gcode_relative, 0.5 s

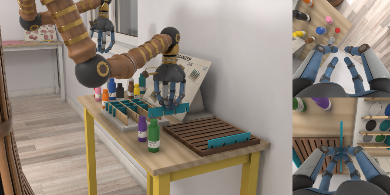R 602 -76 929, 1 -1 -100, 66 75 0, 7, tips 0 -14 177, 13 1 178, 1 13 177, -12 -2 177. L 486 596 1082, -11 -2 -99, -99 6 11, 37, tips 0 28 179, 28 0 179, 0 -28 179, -28 0 179. Base. Camera 20 -1302 1351, 35 90 -27, 93 -36 0

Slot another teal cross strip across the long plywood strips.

T1 G91 G1 X-57.0 Y96.0 Z6.9 A0.0 B0.0 C0.0 S0.0
T1 M100 (index) 0.0 -1.1 0.0
T1 M100 (ring) -0.2 1.1 -0.8
